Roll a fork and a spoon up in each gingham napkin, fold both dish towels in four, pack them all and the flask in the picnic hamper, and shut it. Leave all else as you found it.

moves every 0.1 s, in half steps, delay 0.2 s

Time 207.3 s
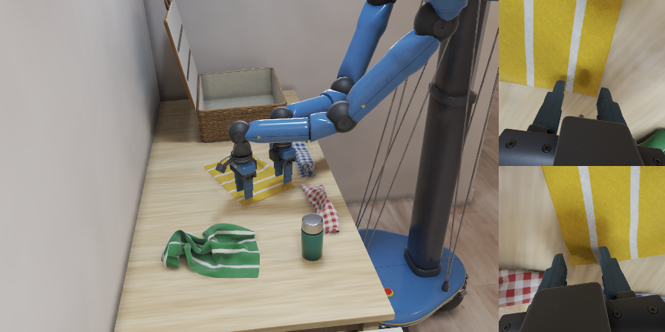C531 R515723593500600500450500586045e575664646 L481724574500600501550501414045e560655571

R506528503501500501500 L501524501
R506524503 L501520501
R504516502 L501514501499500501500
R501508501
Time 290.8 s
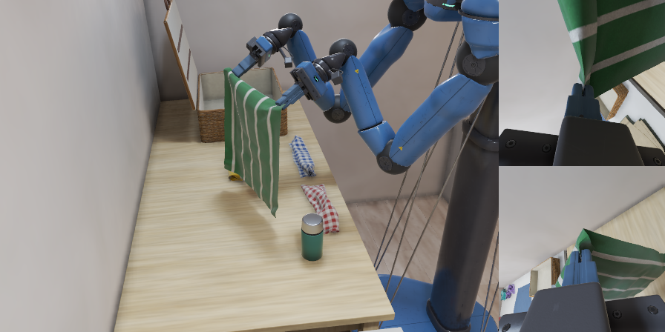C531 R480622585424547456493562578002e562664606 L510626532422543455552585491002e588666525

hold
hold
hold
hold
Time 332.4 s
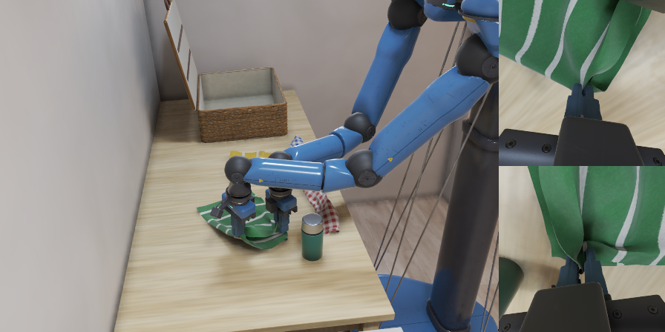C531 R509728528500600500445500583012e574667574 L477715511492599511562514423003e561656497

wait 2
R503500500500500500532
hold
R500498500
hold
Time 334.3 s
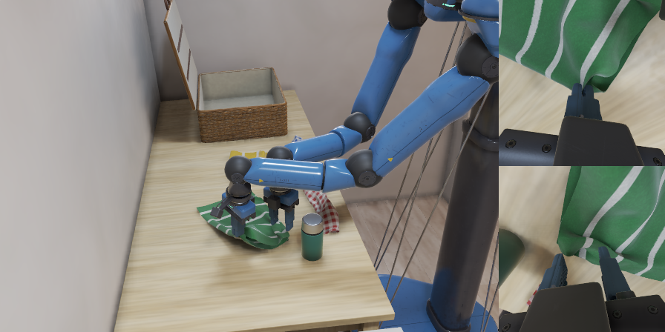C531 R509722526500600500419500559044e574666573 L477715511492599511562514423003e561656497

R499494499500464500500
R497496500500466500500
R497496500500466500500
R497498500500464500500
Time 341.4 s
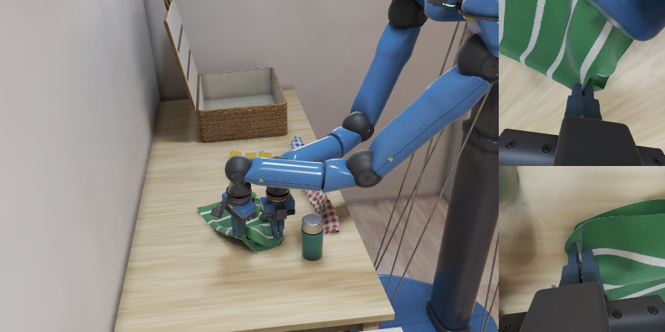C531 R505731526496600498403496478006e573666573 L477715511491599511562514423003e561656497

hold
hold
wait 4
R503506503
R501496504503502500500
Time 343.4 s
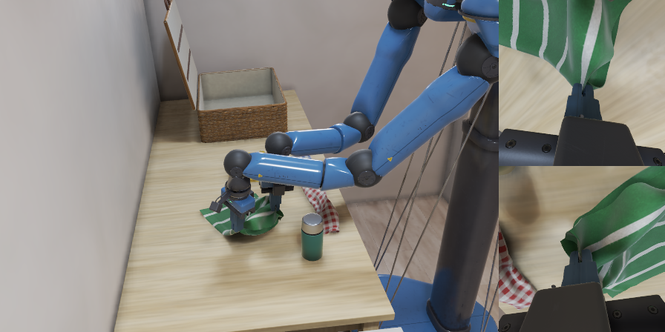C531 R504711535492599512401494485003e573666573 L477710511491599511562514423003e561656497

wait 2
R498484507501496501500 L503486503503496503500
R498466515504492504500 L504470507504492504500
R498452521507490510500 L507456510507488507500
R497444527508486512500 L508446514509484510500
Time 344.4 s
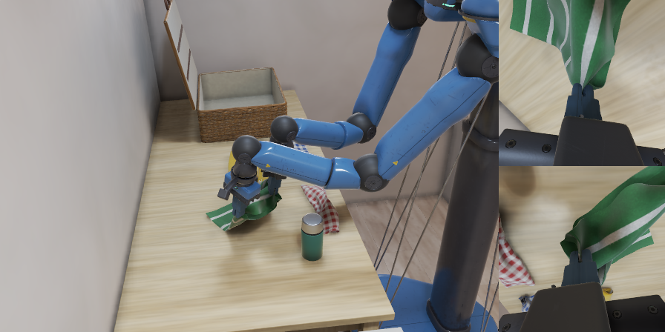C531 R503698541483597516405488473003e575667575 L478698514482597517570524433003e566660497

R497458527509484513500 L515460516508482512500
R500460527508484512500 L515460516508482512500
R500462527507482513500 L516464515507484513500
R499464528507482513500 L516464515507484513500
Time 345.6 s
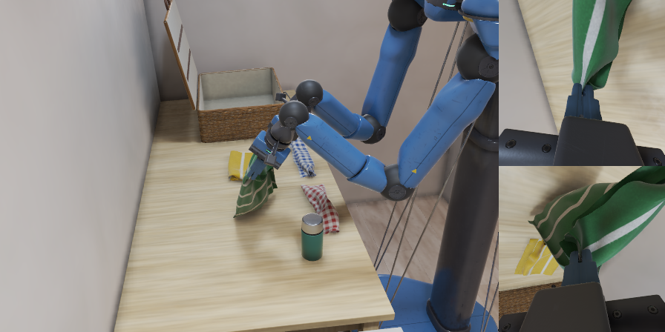C531 R503673559449584519428471437003e585673583 L490673524449584519579554470003e583670500

R503472521502480511500 L526472517504482510500
R502472520501480510500 L526472514501480510500
R502474520501480510500 L526474514501480510500
R503474519501480510500 L528474515501480510500
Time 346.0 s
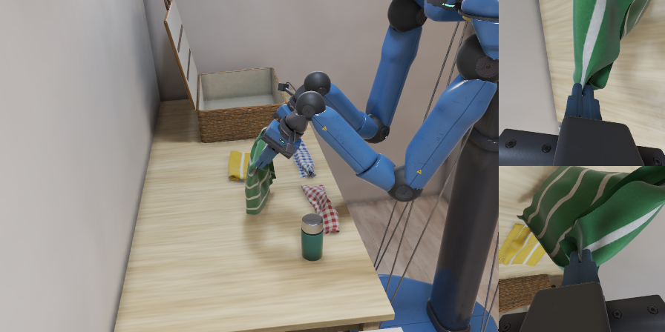C531 R503667564439579512442466426003e590675587 L495667528440579513577562483003e589672502

R503474519502480511500 L529474517501480510500
R503476519502480511500 L529476517501480510500
R504478516501482510500 L528480515500482508500
R502482514500484508500 L526482514501484507500
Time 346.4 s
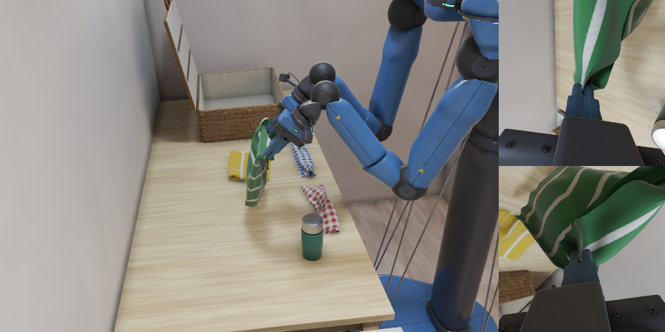C531 R504661568432573503456463418003e593676591 L501661531432573504573568495003e594673504

R502486511500488506500 L521486511501486507500
R502488509501490504500 L514488509500490506500
L507494505
hold
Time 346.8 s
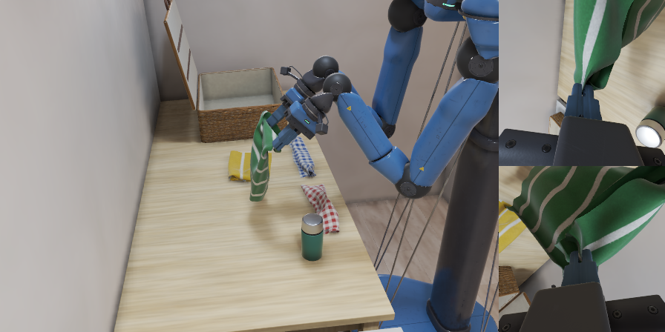C531 R504657571428569495469461413003e596677594 L507657534428569495569572505003e597674507

hold
hold
hold
hold
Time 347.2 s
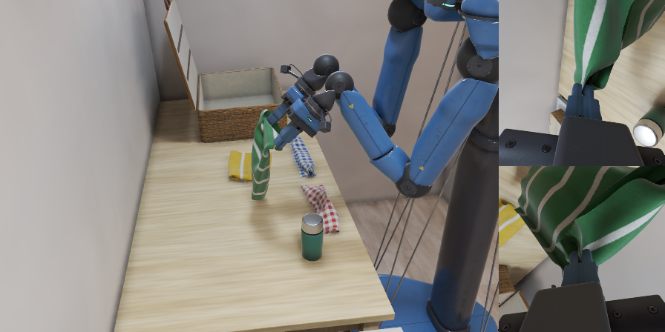C531 R505657572427568494471461412003e596677594 L508657535427568494568573506003e597674507

hold
hold
hold
hold
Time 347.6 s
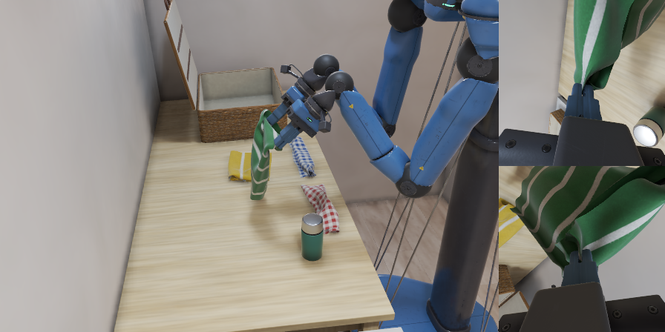C531 R505657572427568494471461412003e596677594 L508657535427568494568573506003e597674507

hold
hold
hold
hold
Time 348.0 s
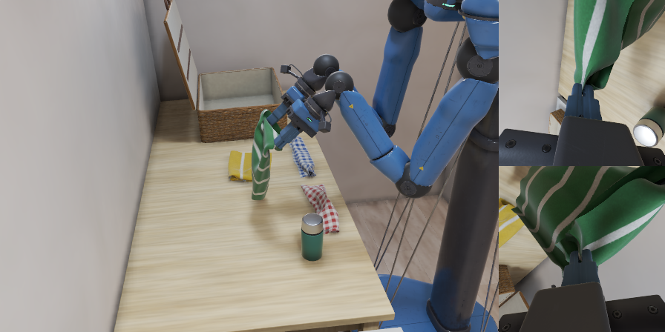C531 R505657572427568494471461412003e596677594 L508657535427568494568573506003e597674507

hold
R504508499497502500500 L503500500
R506518497496504498500 L506502500500500497500
R507528496494506497500 L508504500
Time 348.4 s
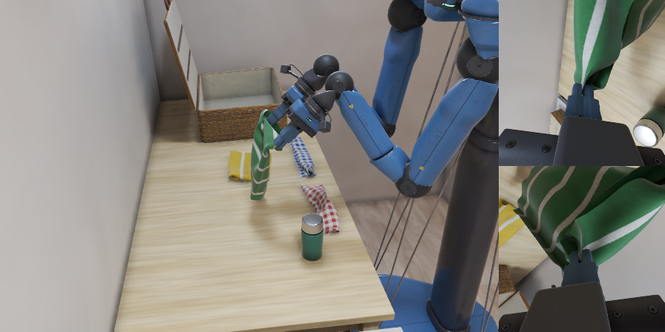C531 R505657572427568494471461412003e596677594 L508657535427568494568573506003e597674507

R510534493493508495500 L508504500502498496500
R512536495490508495500 L510506499500498494500
R510534496490508495500 L510506499
R507528496493506495500 L508504500500500497500
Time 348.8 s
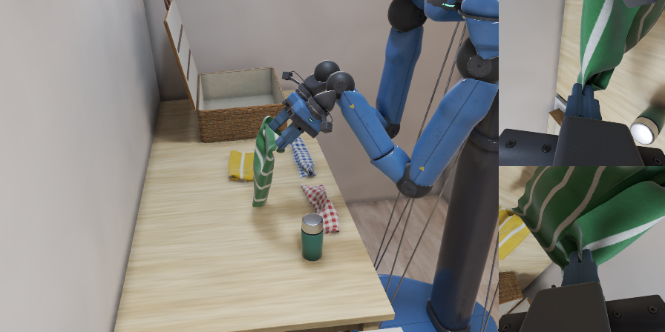C531 R506662571429570494466459415003e601677596 L509657535429570494570571506003e597674507

R507520496497504497500 L506502500
R503510497499502499500
hold
hold
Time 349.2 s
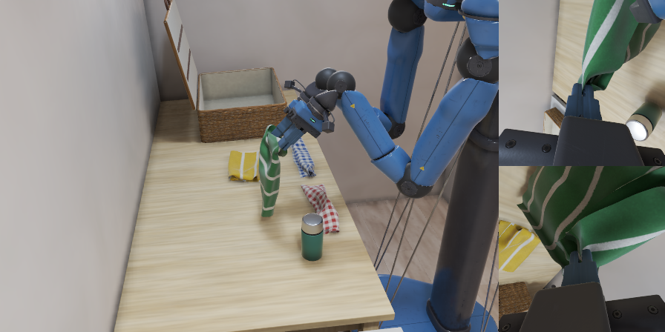C531 R508669570431572494461456419003e605678597 L511658535431572494571570507003e598674507

hold
hold
hold
hold
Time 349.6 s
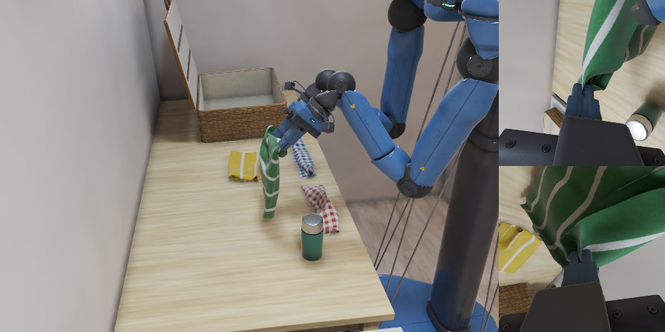C531 R508669570431572494461455420003e605678597 L511659535431572494571570507003e598674507

hold
hold
hold
hold
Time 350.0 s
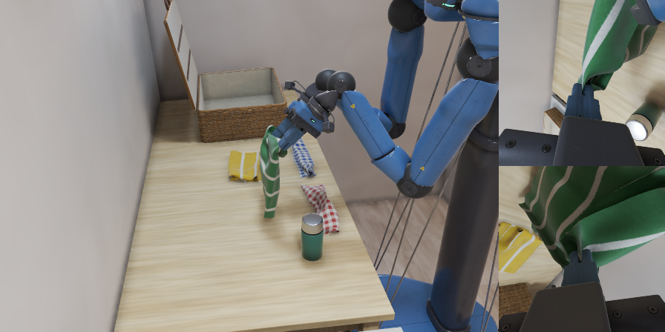C531 R508669570431572494461455420003e605678597 L511659535431572494571570507003e598674507

hold
hold
hold
hold
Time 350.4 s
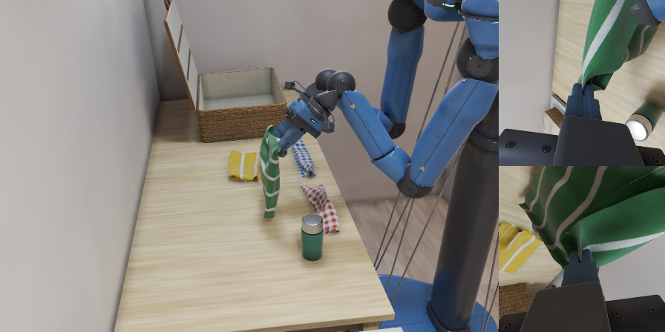C531 R508669570431572494461455420003e605678597 L511659535431572494571570507003e598674507

R492506500499500499500 L490506498500500497500
R480512499499500496500 L479514498500502494500
R468520497502500493500 L468522497500502492500
R459524497502500493500 L459526494500500492500
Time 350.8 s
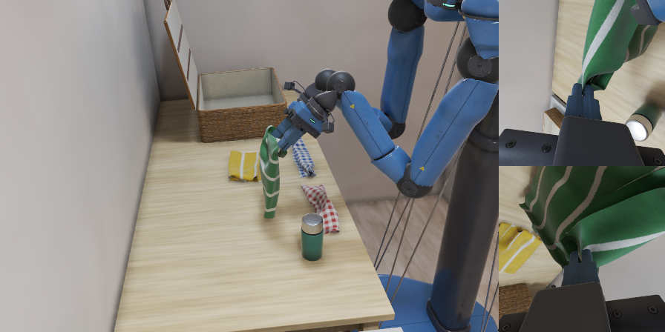C531 R507670570431572494460455420003e605678597 L510659535431572494572569507003e597674507

R456526497502500493500 L455526495502500493500
R456526497500500492500 L456524497502500493500
R458524495499500493500 L459526497500500492500
R458524495500500494500 L459526497502500493500
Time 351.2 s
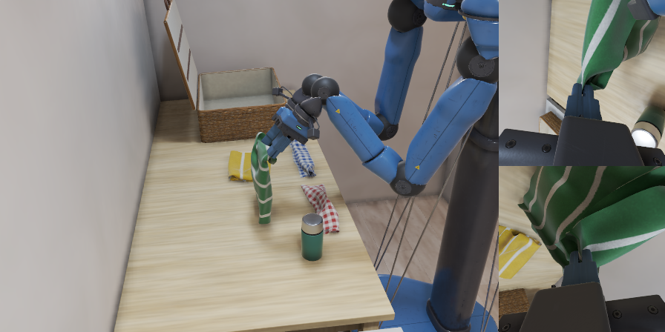C531 R498676569436577494458459419003e595676594 L500665534436577495576564507003e591672508

R459528497502500493500 L459526497502500493500
R459530497500500492500 L459528497500500492500
R459530497500500492500 L461530496500500492500
R461530496500500492500 L461530496500500492500
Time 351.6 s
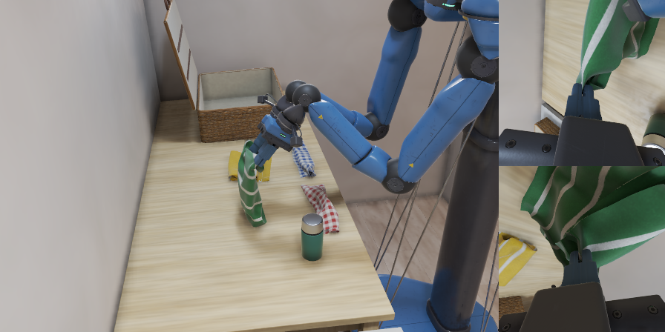C531 R489681568440580495456461419003e590675593 L492671533441580495580560507003e586670508

R462530497500500492500 L461532496502500490500
R462530497502500490500 L462532497502500490500
R463532496502500490500 L465534497500500492500
R465534497500500492500 L465534497500500492500
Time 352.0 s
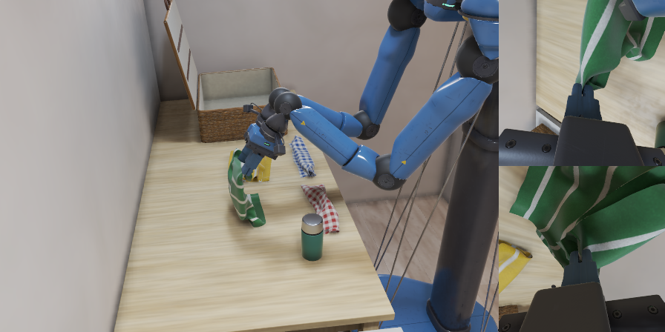C531 R479689567447584495453465419003e579672590 L482679532448585495585553508003e578666509

R466534496499500493500 L465534497502500493500
R466534496502500493500 L468534497502500493500
R468536497502500493500 L469536496502500493500
R469536499500500492500 L468536497502500493500
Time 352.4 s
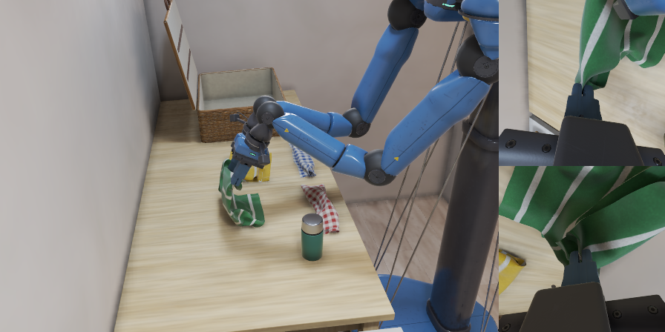C531 R472696566452588495451468419003e573670589 L475686532452588496588548508003e573663509

R469536499500500492500 L469540496500500492500
R469536499502500493500 L469538496499500493500
R472536496500500494500 L473536497500502494500
R476532498500500494500 L477532499500502494500
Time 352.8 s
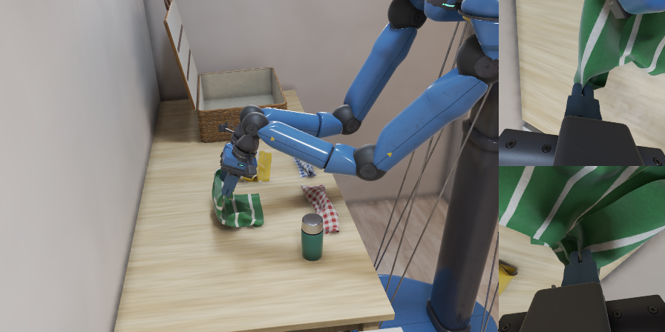C531 R465704566458590496449472419003e566665588 L468694531458591496590542508003e566659509

R483524499 L483526499502500496500
R487518498500500497500 L487518498502498496500
L494510497
hold
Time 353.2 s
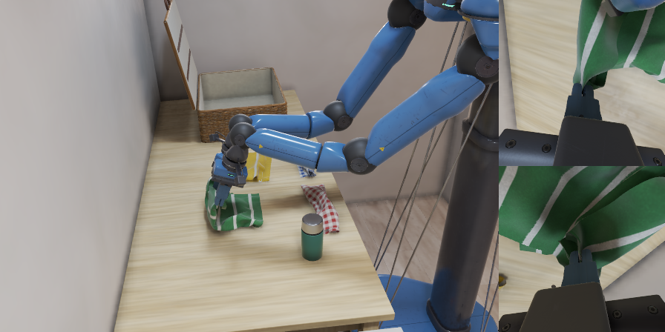C531 R459711566461592496448475418003e559661587 L462702531462593497592538508003e561654510

hold
L501498501
R500500500
hold
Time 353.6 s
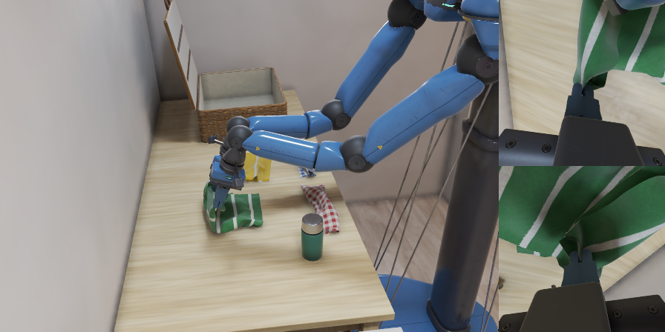C531 R458713565462593496448475419003e558661587 L461703530463593497593537508003e560653510

hold
L499498501
hold
hold
hold
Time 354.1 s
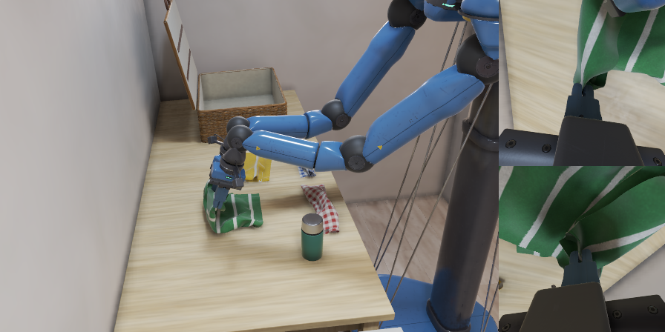C531 R458713565462593496448475419003e558660587 L461703530463593497593537508003e559653510

R507490502496502498500 L506492500500500503500
R513480502490504495500 L514484501
R520470501485504495500 L523476501498500504500
R524464502480506496500 L525470501498502507500
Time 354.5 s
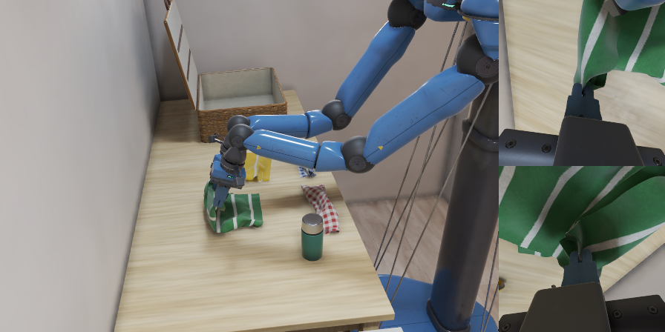C531 R459711565463593493446473420003e559661587 L462702531462593497592538508003e561654510

R525464504479506495500 L527468503501500507500
R525462504479506495500 L527468503500500506500
R525464504479508495500 L525470504498500507500
R524466502478508493500 L525470504498500507500
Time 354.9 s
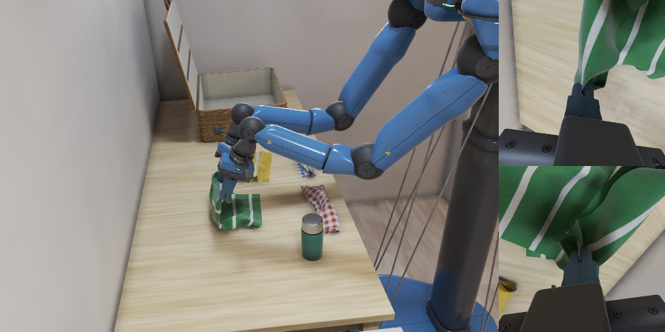C531 R464704566465592482442464427003e561663590 L467695531458591497590542508003e566658509

R524464502478506493500 L525470501500500506500
R525464501479506495500 L525470501500500506500
R524466502479506495500 L528472501500500506500
R524466502479506495500 L527472503498500507500
